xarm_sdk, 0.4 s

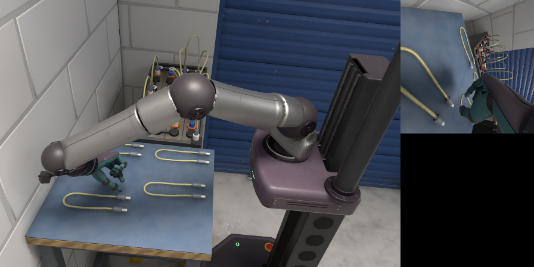R 537 88 60, -59 2 -81, 4 -100 -5, 11, tips 15 28 124, 15 65 125, 6 43 74, -10 40 66, -22 39 59. Base. Camera 332 763 792, -2 -79 -61, -100 -5 9
arm.set_servo_cartesian([537.4, 87.9, 60.2, -176.3, 36.1, 4.4])
arm.set_gripper_position(101)
arm.move_thumb(15.2, 27.9, 124.1)
arm.move_index(15.4, 65.4, 125.3)
arm.move_middle(6.5, 43.4, 74.2)
arm.move_ring(-10.0, 39.8, 66.1)
arm.move_little(-21.6, 39.5, 59.1)
base.move(0.0, 0.0, 0.0)

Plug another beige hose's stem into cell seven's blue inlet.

arm.set_servo_cartesian([537.0, 97.5, 37.3, -179.9, 35.5, -0.4])
arm.move_thumb(15.2, 27.2, 124.4)
arm.move_index(15.3, 65.3, 125.4)
arm.move_middle(6.4, 43.5, 73.6)
arm.move_ring(-10.0, 39.9, 66.2)
arm.move_little(-21.2, 39.3, 58.3)
